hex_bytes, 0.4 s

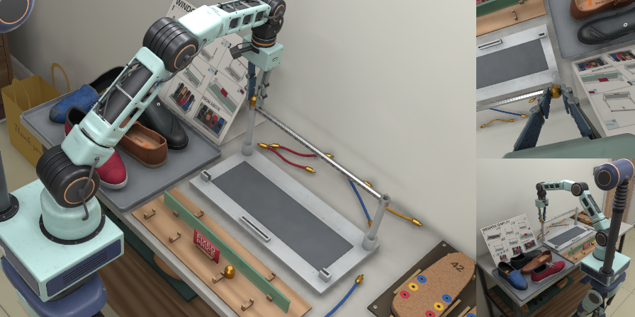R 162 1146 1481, 0 100 0, -69 0 72, 25. Base. Camera 1380, 7 68 73, 100 -10 0

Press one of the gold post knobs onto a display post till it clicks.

7FE800806800800800B4F800800800
